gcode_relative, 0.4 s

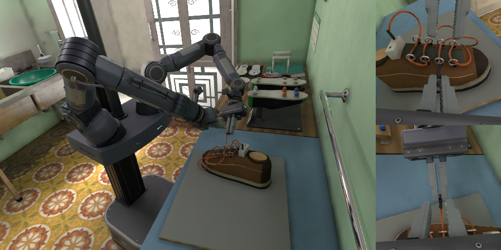R 482 94 178, 26 70 -67, 91 4 40, 20. L 506 141 125, 26 -84 -47, -91 -5 -41, 5. Base. Camera 877 -568 672, -54 65 -53, 81 58 -11

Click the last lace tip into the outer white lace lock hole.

T1 G91 G1 X-9.2 Y25.8 Z20.8 A14.5 B1.0 C8.2 S20.1
T2 G91 G1 X-18.0 Y25.6 Z35.9 A-3.2 B0.9 C0.2 S0.0
